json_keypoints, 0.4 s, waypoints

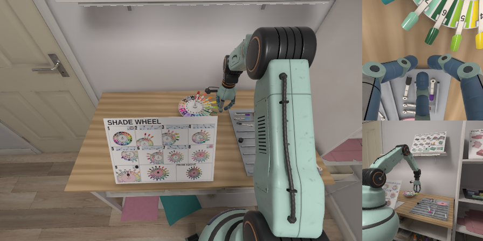R 536 -212 99, -2 1 -100, 67 -74 -2, 17, tips 0 -16 147, 14 8 147, -15 8 147. Base. Camera 41 185 741, 59 -20 -78, -33 -95 0
{"arm": {"points": [538.8, -212.2, 218.8, 523.8, -198.0, 99.2, 548.6, -225.2, 98.5], "thumb": [0.0, -16.2, 146.5], "index": [13.8, 8.0, 146.6], "middle": [-14.8, 8.3, 146.7]}, "base": [0.0, 0.0, 0.000]}

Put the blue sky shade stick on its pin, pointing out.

{"arm": {"points": [517.8, -294.0, 190.9, 494.4, -295.9, 71.8, 530.0, -305.3, 70.6], "thumb": [0.0, -16.4, 146.5], "index": [14.1, 8.1, 146.6], "middle": [-14.5, 8.3, 146.5]}, "base": [-0.1, -0.1, 0.000]}
